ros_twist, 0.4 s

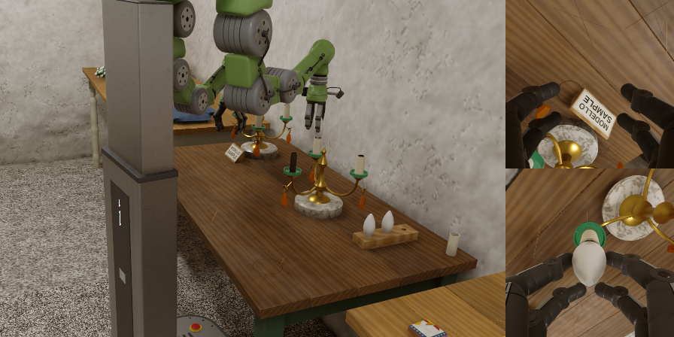R 545 24 257, 0 0 -100, -77 -64 0, 29, tips 18 -23 146, 18 22 146, -18 13 143, -18 -12 143. L 440 408 160, 0 0 -100, -55 83 0, 63, tips 19 40 147, 18 -39 146, -18 -40 147, -18 40 146. Base. Camera -631 -1264 722, 55 76 -34, 82 -57 5

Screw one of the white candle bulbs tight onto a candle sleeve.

right_twist: {linear: {x: 0.036, y: 0.007, z: 0.000}, angular: {x: -0.01, y: 0.00, z: -2.09}}
right_gripper: {position: 0.014}
right_thumb: {thumb_x: 0.000, thumb_y: 0.000, thumb_z: 0.000}
right_index: {index_x: 0.000, index_y: 0.000, index_z: 0.000}
right_middle: {middle_x: 0.000, middle_y: 0.000, middle_z: 0.000}
right_ring: {ring_x: 0.000, ring_y: 0.000, ring_z: 0.000}
left_twist: {linear: {x: 0.000, y: 0.000, z: 0.000}, angular: {x: 0.00, y: 0.00, z: 0.00}}
left_gripper: {position: 0.064}
left_thumb: {thumb_x: 0.000, thumb_y: 0.000, thumb_z: 0.000}
left_index: {index_x: 0.000, index_y: 0.000, index_z: 0.000}
left_middle: {middle_x: 0.000, middle_y: 0.000, middle_z: 0.000}
left_ring: {ring_x: 0.000, ring_y: 0.000, ring_z: 0.000}
cmd_vel: {linear: {x: 0.000, y: 0.000}, angular: {z: 0.000}}
